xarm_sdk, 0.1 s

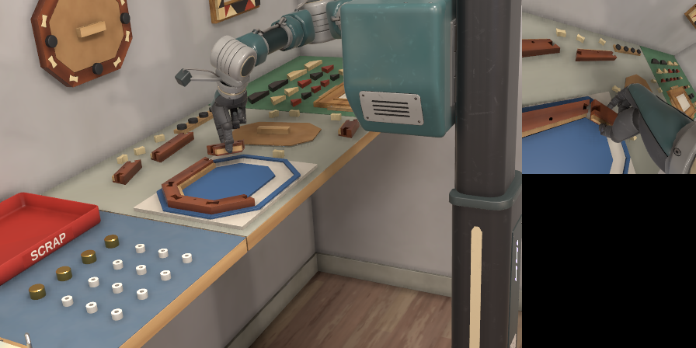R 474 -49 56, -6 8 -100, 71 -69 -10, 18, tips 15 25 124, 15 71 125, 6 45 63, -10 42 56, -22 42 51. Base. Camera -379 1159 577, 50 -78 -38, -86 -50 -9
arm.set_servo_cartesian([473.9, -48.5, 56.4, -174.4, -0.8, 45.8])
arm.set_gripper_position(160)
arm.move_thumb(15.2, 24.8, 124.4)
arm.move_index(15.3, 70.6, 125.1)
arm.move_middle(6.2, 45.1, 63.1)
arm.move_ring(-9.9, 42.2, 56.1)
arm.move_little(-21.8, 42.0, 51.1)
base.move(0.0, 0.0, 0.0)

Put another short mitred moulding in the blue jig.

arm.set_servo_cartesian([473.7, -48.7, 52.0, -174.3, -0.1, 45.3])
arm.set_gripper_position(26)
arm.move_thumb(16.5, 38.8, 121.4)
arm.move_index(16.6, 56.2, 122.1)
arm.move_middle(6.2, 44.4, 62.9)
arm.move_ring(-10.4, 41.7, 56.6)
arm.move_little(-21.2, 41.3, 51.8)
base.move(-0.1, -0.1, 0.0)
